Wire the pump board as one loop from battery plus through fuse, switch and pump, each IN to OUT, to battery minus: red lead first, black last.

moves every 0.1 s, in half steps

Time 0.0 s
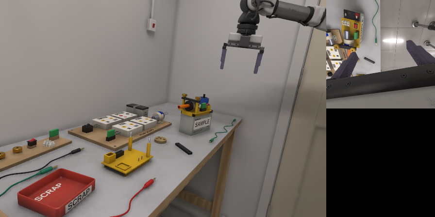C513 R569501457499600508595503470110e660455449

hold
B500502500
B502506500
B503512501
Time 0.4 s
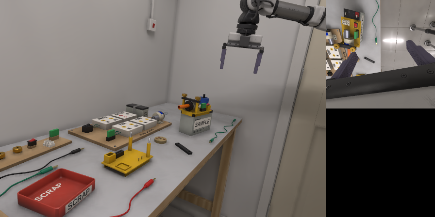C513 R569501457499600508595503470110e659455448

B505518501
B506523501
B508528501
B509533501
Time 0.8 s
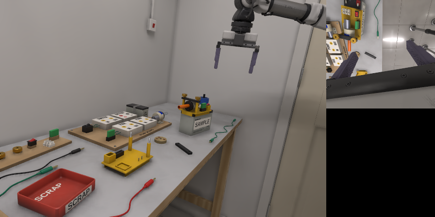C513 R560501449499600508595503470110e652455442

B510537501
B510540502
B510542502
B511543502
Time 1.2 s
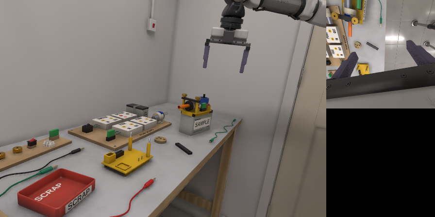C513 R547501436499600508596503471110e639455430

B512544502
B512543502
B511542502
B510540501
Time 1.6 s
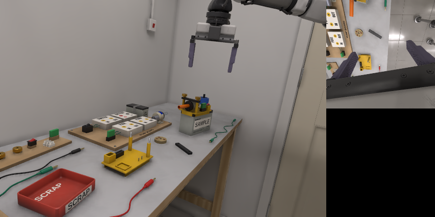C513 R533501422499600508596503471110e625455417

B509537501
B509533501
B508528502
B506523501
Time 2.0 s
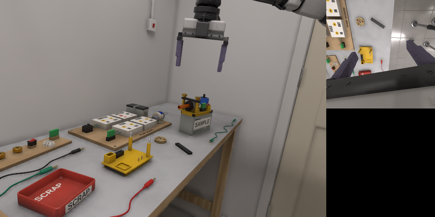C513 R523501412499600508596503471110e615455406

B504518501
B503513500
B502507500
hold
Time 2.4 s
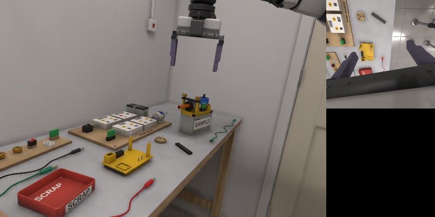C513 R520501408499600508596503471110e610455402

hold
hold
hold
R499500497500500500460
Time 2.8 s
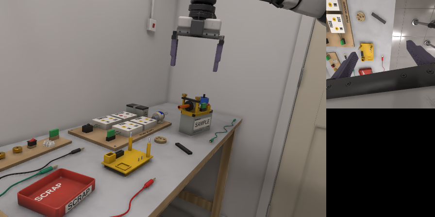C513 R520501409499600508596503471110e611455402

R492500486504498500460
R482504469511496498460
R466516442519494496500e455502517
R456532424526490495460e431502523
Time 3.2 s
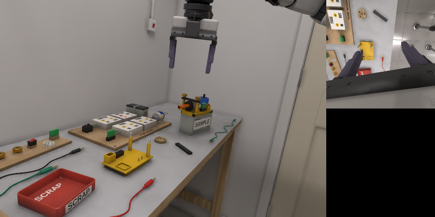C513 R515504400501598518597504475082e606453403

R450552417530488494460e410498524
R452568418532488495461e389502522
R454580423532488495500e374504516
R457588428532488495500e360496502
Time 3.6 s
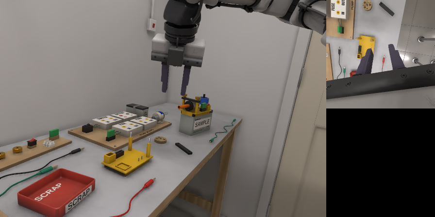C513 R505519383502591540599504484036e584454407

R459592433533488493500e346496489
R462596436532488495500
R464600442532488495500
R467602447530488494500
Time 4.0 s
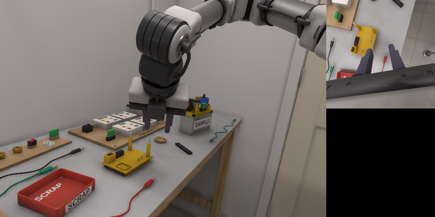C513 R497539371502579561600503494036e550455403

R472600455528488494500
R480594467525490497500e378554445
R491580484516492497500
R500564500507496498500
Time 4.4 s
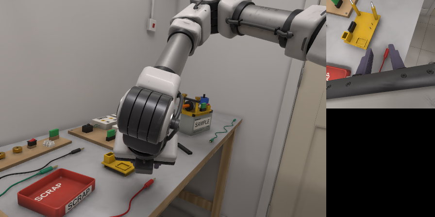C513 R494558365500569573600500500036e524467393

R505544508
R503526508500500500500
R501512503
hold
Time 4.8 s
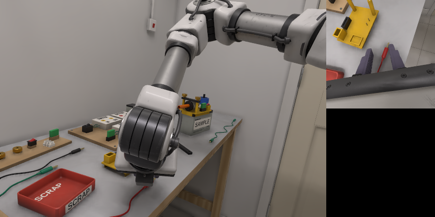C513 R495563366500568573600500500036e522471393

hold
hold
R502502501502500501493
R502504501506500500500
R502508501509500499500
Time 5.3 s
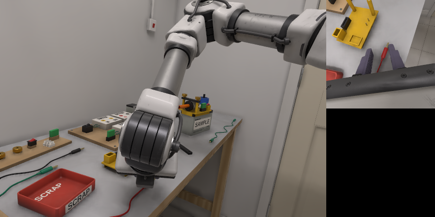C513 R495563366500566575600500500036e522472392

R502508501509500499500
R504508501508500501500
R503508503510500502500
R501508503511500500500
